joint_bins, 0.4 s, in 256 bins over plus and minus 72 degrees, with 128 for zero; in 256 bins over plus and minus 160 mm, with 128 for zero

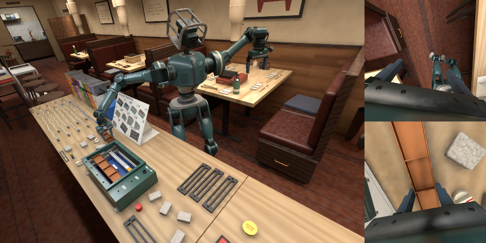R joints 100 129 -130 78 -89 57 -76, 17 -683 15, 0 0 -100, 44 -90 0, 52. L joints 1 121 22 113 127 -96 31, 329 352 432, 0 0 -100, 0 -100 0, 110. Torso joints 434. Base. Camera 1269 -425 814, -81 22 -54, 32 94 -9

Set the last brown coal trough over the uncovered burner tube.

123 129 134 132 129 130 129 99 128 128 128 128 128 128 128 255 128 128 128 128
